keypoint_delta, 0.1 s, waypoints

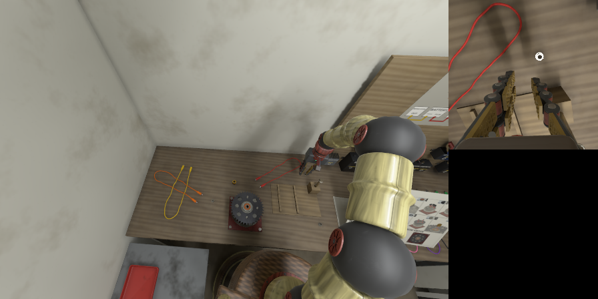R 446 894 469, -1 100 -1, 96 1 -27, 26. Base. Camera 976, 0 82 57, 100 0 0

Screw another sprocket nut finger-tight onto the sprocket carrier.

R537525519500500495502500505 B501501500
